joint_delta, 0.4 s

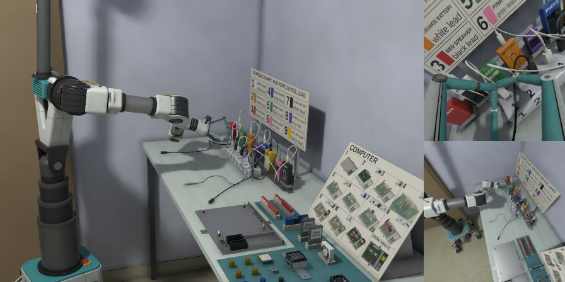R joints 86 19 -119 79 13 -82 -79, 851 -157 71, 83 -45 -32, -43 -18 -89, 1, tips 0 -2 167, 10 4 168, -7 3 166. Torso joints 292. Base. Camera -624 -1906 796, 58 76 -31, 80 -60 1

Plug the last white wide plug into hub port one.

R508502544508594506458499t500505497i493498496m503499499 B500500500
